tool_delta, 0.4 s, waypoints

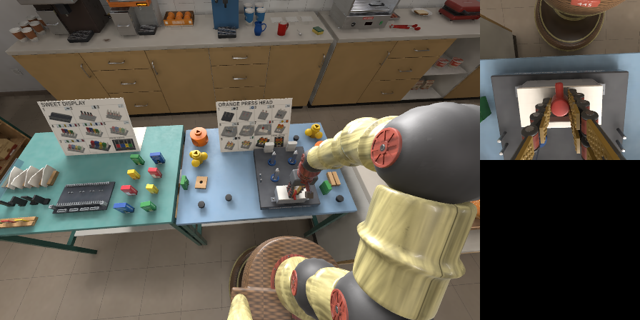R 251 799 332, 0 100 1, -100 0 -7, 26. Base. Camera 934, 0 84 54, 100 0 0

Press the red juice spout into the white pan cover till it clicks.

R500500501500499501516
